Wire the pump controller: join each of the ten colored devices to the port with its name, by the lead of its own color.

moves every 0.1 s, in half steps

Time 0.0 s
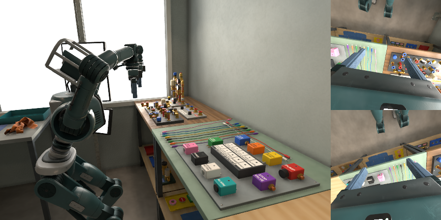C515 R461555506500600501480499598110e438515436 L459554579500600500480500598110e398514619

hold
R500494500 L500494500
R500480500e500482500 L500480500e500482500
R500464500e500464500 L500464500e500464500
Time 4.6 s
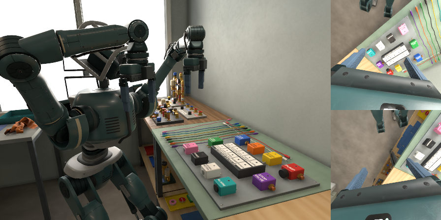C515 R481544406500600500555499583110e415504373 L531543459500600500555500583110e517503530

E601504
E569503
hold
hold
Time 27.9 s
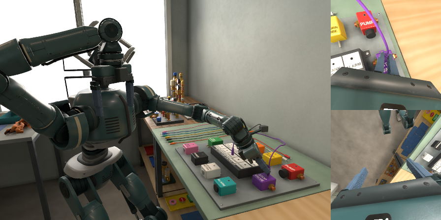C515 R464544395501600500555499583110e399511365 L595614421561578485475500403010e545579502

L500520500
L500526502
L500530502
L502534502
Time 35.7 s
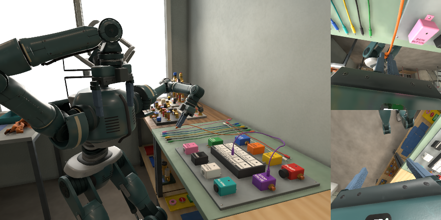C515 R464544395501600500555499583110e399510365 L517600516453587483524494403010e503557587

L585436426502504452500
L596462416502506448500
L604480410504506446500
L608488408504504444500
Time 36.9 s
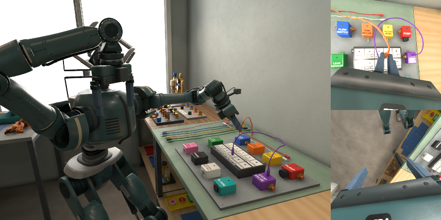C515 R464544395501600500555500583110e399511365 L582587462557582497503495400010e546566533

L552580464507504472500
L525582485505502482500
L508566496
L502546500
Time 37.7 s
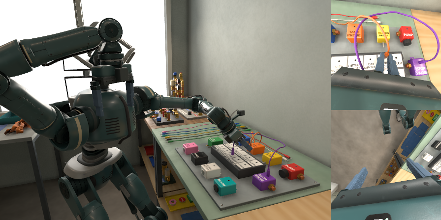C515 R464544395501600500555499583110e399511365 L591608456570571500501499400010e546574530

hold
hold
hold
L502508500502500498500
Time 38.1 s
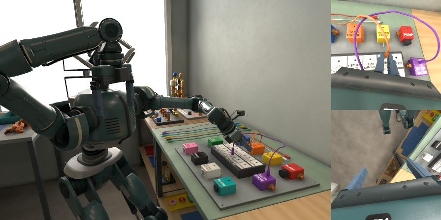C515 R464544395501600500555499583110e399511365 L592608456570571500501500400010e546574530

L502518502
L500522502502500498500
L500520502
L500518500
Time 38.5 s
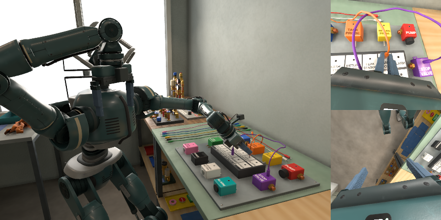C515 R464544395501600500555499583110e399511365 L592612456571570501501501400010e546576530

L500518500
L500520500
L500520500
L500524500
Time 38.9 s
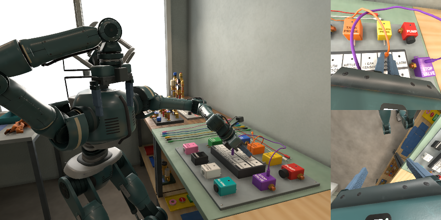C515 R464544395501600500555499583110e399511365 L592615456572569501501501400010e546577530

L500528500
L500524500
hold
hold
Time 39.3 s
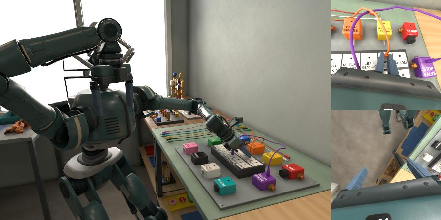C515 R464544395501600500555499583110e399511365 L592615456573568501501500400010e546578529

L500510500500500502500
L500498500500500500500
L500496500
hold
L500494500500500498500
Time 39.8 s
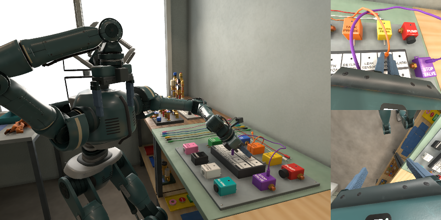C515 R465544395500600500555499583110e399511365 L592615456573568501501501400010e546578530

hold
hold
L500500500500500500500
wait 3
L500500500500500500510
L500500500500500500509
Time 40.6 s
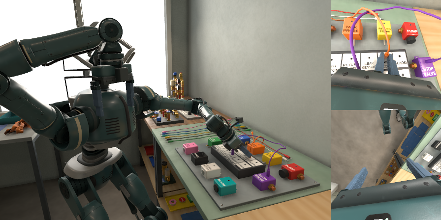C515 R464544395500600500555499583110e399511365 L592615456573568501501500400015e546578530

hold
hold
L498500500
L488488499500500498500
L478472499
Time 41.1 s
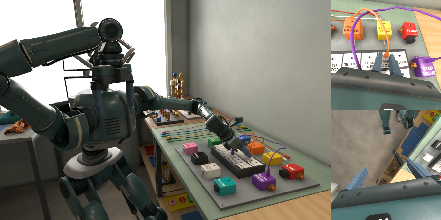C515 R465544395500600500555499583110e399511365 L591614456573568501501501400019e546577530

L470444499494494500500
L468416501488486501500
L482392505474470505500
L497376514456450506500
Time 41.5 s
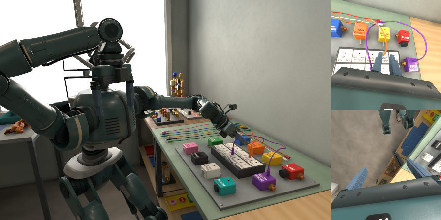C515 R464544395500600500555499583110e399511365 L585597456572569502513489401019e547572528

L520392541444438506500
L541422572442432506500
L554458594440424505500
L558490599440422503500
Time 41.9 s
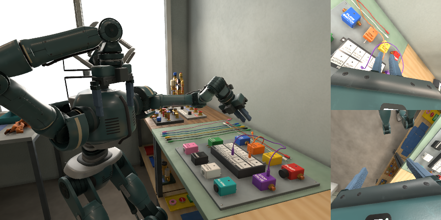C515 R464544395501600500555499583110e399511365 L593578471567574507559452435019e546569534

L560506599440420501500e484512557
L562508601440418501500
L560510601442416500500
L558512599444416498500
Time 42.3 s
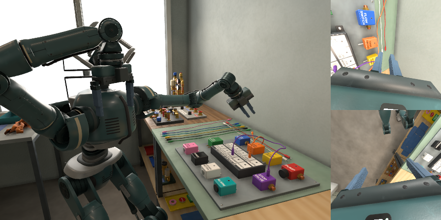C515 R464544395501600500555499583110e399511365 L606580493561579511579439507019e542572545

L558510601446414498500
L558510601446414496500
L556516602450412496500
L556520604452414496500
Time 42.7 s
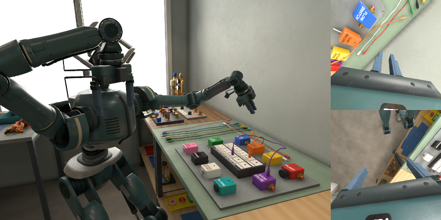C515 R464544395501600500555499583110e399511365 L619583516553583516548455575019e540574549

L556528606454414492500
L551536608458416492500e498498506
L549548608462420492500
L547556608466424491500
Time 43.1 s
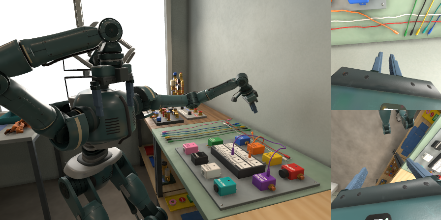C515 R464544395501600500555499583110e399511365 L630590540547586520488484598019e540574550

L538564592474438493500
L527562571482458495500
L516552543492478496500
L507540522
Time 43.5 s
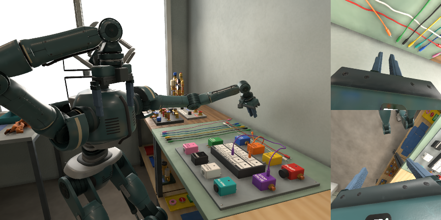C515 R464544395501600500555499583110e399511365 L636604557543588522455499589019e541575548

L504526508
L500514504
hold
hold
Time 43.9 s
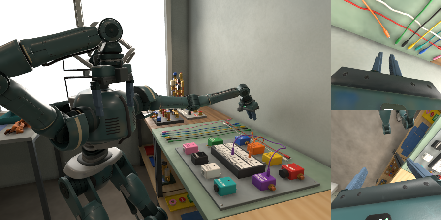C515 R464544395501600500555499583110e399511365 L637607558543587523455499589019e540577549

hold
L502520494502494496510
L502544490504486490500
L502564490509478484500
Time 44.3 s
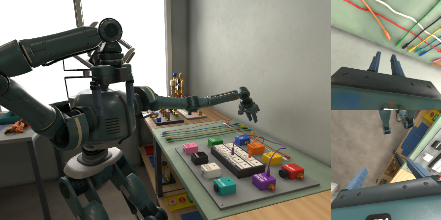C515 R464544395501600500555499583110e399511365 L637612557545585526450499587029e539580550

L502574492513474483500
L500568492509480486500
L500554496504490492500
L500536500502496496500
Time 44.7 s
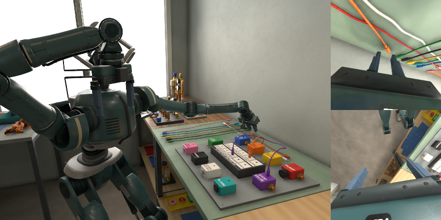C515 R464544395500600500555499583110e399511365 L637626555549578538439500579029e537588549

L500524500
L500512500
L500506500
hold
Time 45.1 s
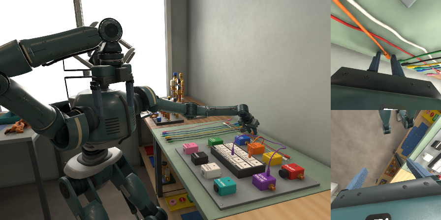C515 R464544395501600500555499583110e399511365 L637629555549578539438500579029e537589549

hold
hold
L500502500500500502471
hold
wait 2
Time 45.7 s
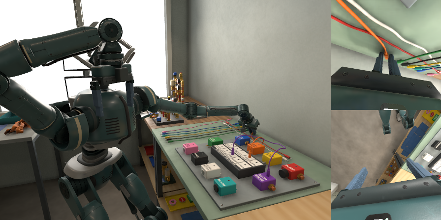C515 R464544395501600500555499583110e399511365 L637629555549578539438499579015e537589548

hold
hold
hold
hold
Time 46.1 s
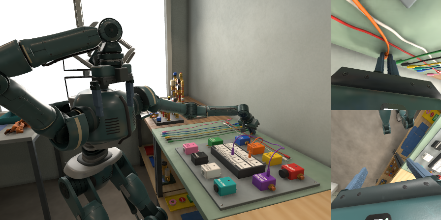C515 R464544395501600500555499583110e399511365 L637629555549578539438499579010e537589548

L496486492
L493468480498498500500e500488508
L492444464486496499500e500480510
L486424451472494501500
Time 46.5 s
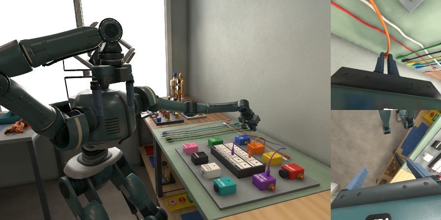C515 R464544395500600500555499583110e399511365 L636621549548581534437505577010e537587550

L483406437452488502500
L479396429434482505500
L476402417423476513500
L472412407419472521500
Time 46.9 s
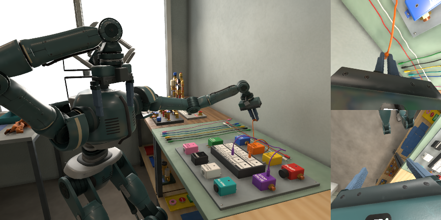C515 R464544395501600500555499583110e399511365 L630599533540591496424536555010e540580547

L468430395419472531500
L463444386418472537500
L461460380424474543500
L459478378430478549500
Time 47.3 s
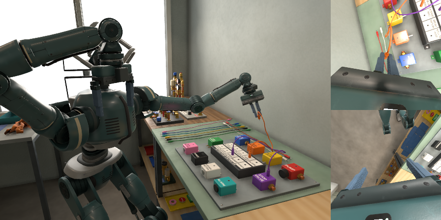C515 R464544395500600500555500583110e399511365 L623589511523585454408535519010e544576538

L461514382438482551500e501534466
L466550402450486548500
L480570441465490535500
L493576478477494521500
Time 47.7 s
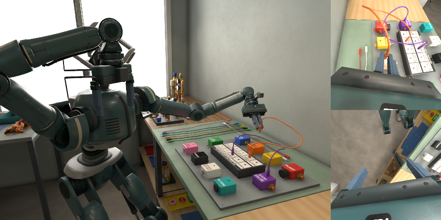C515 R464544395500600500555499583110e399512365 L616600490503564423400503499010e544586531

L498564496490498510500
L500544502
L500524502
L500512502
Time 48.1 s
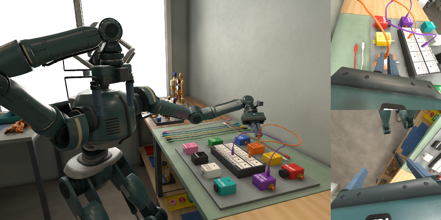C515 R464544395501600500555499583110e399512365 L616608490502562422400501499010e542590531

hold
hold
hold
hold
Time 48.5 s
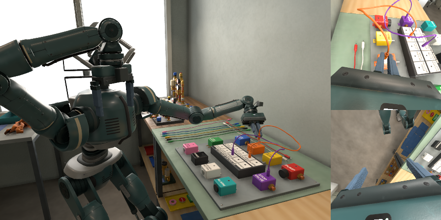C515 R464544395501600500555499583110e399512365 L616608490502562422400501499010e542591531

hold
hold
L502510500
L506520500502500500500
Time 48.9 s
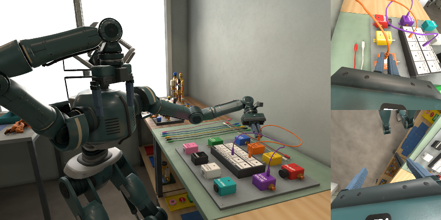C515 R464544395501600500555499583110e399512365 L617610490502562422400501499010e542591531

L504522500
L500518500
L500518500
L500518500
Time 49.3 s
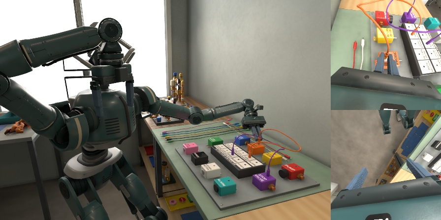C515 R464544395501600500555499583110e399512365 L617613490502563422400501499010e542591531

L500520500
L500524500
L500528500
L500532500
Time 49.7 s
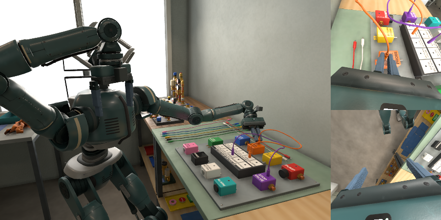C515 R464544395501600500555499583110e399512365 L617615490502561421400502499010e542592531

L500532500
hold
hold
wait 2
L500512500502500502500
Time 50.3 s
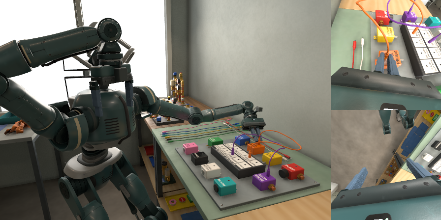C515 R464544395501600500555499583110e399512365 L617615490503561421400502499010e542592531

L500500500500500500500
L500496500
hold
hold
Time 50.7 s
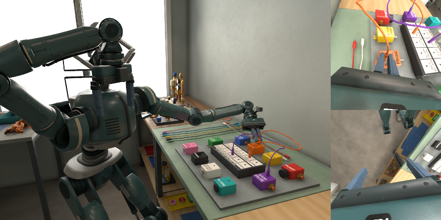C515 R465544395500600500555499583110e399512365 L617615490502561421400502499010e541593531

L500496500500500500510
L500496500498500500509
hold
hold
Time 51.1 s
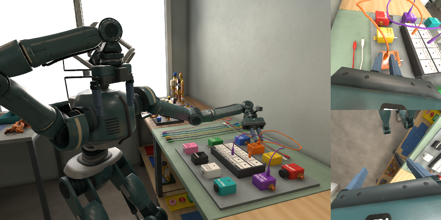C515 R464544395501600500555499583110e399512365 L617615490502561420400502499019e542593531

L500494506
L497482516
L495458524502502496500
L493430528502510492500
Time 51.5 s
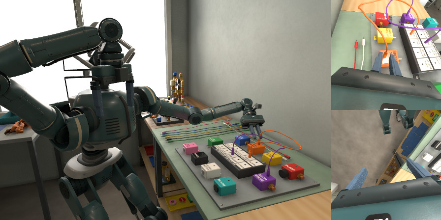C515 R464544395500600500555499583110e399512365 L616610493503561421400503499019e542592533

L491402526505524478500
L487388517508544460500
L471392513508560448500
L447404520506568444500e501456526
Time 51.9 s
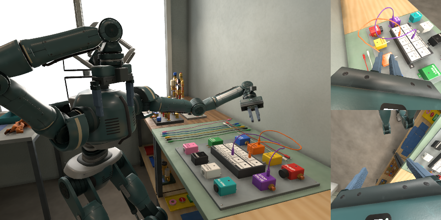C515 R464544395500600500555499583110e399512365 L613587497495565425409528530019e545578533

L425434525504572442500e485488561
L409468528502578442500e470502589
L401494526498582444500e460500600
L401504526494582446500e454488600
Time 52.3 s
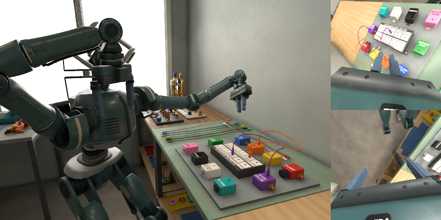C515 R464544395500600500555499583110e399511365 L594578503484573433460557572019e539576551

L401508526492584450500e450486586
L401512524490588452500e453486570
L401512524486588453500e455488560
L403510524484588457500e451480558
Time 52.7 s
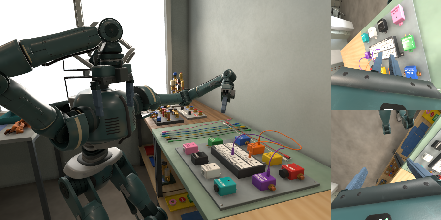C515 R464544395500600500555499583110e399511365 L572580508471577443533564570019e529573568

L403510524482588459500e448462556
L403510524478590461500
L401512526475590465500
L399516528473590467500
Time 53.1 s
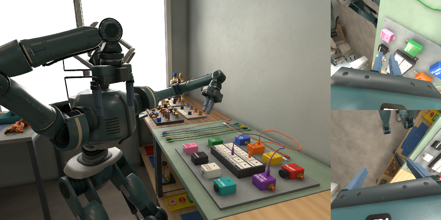C515 R465544395500600500555499583110e399511365 L551582514459580456583552518019e515560580

L401524528471590471500
L403534530467590475500
L407544532465588478500
L408554536465586480500
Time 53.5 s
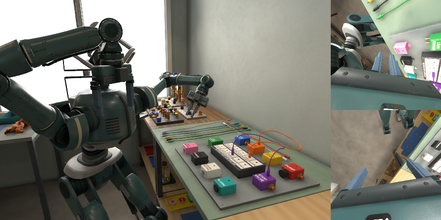C515 R464544395500600500555499583110e399511365 L529590520449580468580531449019e500546586

L412566538465584482500
L416576540465582486500
L426576537470568491500
L437570527478546495500
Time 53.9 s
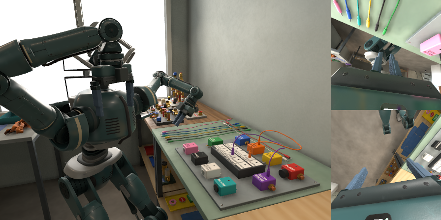C515 R464544395500600500555499583110e399511365 L510605529441579481538506408019e490544589

L455558518488526497500
L476544509
L490528504
L496514502500500500500
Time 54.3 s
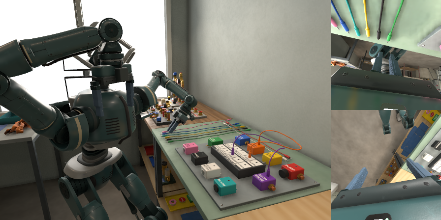C515 R464544395500600500555499583110e399511365 L503615531440578483527500404019e489543589

L500508500
hold
hold
L500498500
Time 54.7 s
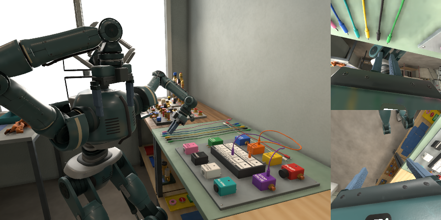C515 R464544395501600500555499583110e399511365 L503617531440578483527500404019e489543589

hold
hold
L502512500498500504500
L504526500498502508500
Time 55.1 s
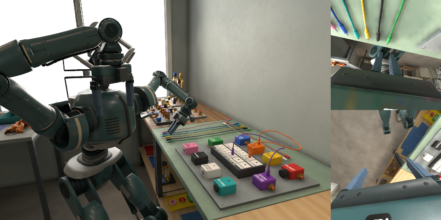C515 R464544395501600500555499583110e399511365 L504618531438577483527500404019e490544589

L506540500497502512500
L504548500497502514500
L502544500498502510500
L500534500
